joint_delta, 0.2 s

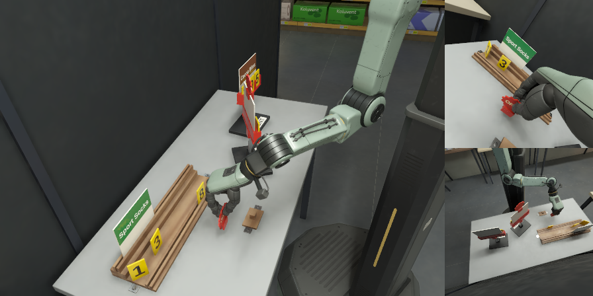R joints -86 1 98 -31 -71 52, 205 485 94, 5 5 -100, 80 60 7, 0, tips 20 47 148, 30 65 150, 8 63 150, -14 49 71. Torso joints 734. Base. Camera -335 878 843, 63 -48 -62, -64 -77 -6

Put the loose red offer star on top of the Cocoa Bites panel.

R542485576527462435500t503522492i498489496m499489494r500500498 B500500500
